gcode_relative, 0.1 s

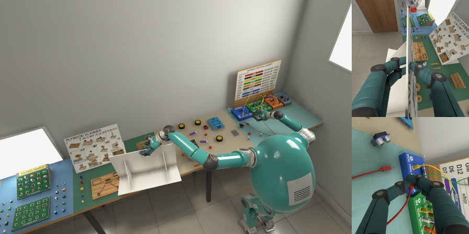R 564 -198 909, 77 38 -51, 59 -13 80, 0, tips 0 -7 144, 12 -1 143, -12 13 147. L 288 850 1216, 15 77 -62, 98 -18 2, 0, tips 0 5 145, 12 -11 145, -12 -6 145. Base. Camera -692 878 2305, 73 -20 -66, -34 -94 -8

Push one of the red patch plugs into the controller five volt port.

T1 G91 G1 X0.0 Y-3.9 Z4.6 A-7.6 B-3.1 C5.2 S0.0
T1 M100 (thumb) 0.0 3.2 -3.0
T1 M100 (index) 0.0 -2.1 -2.0
T1 M100 (middle) 0.0 -3.0 -2.0
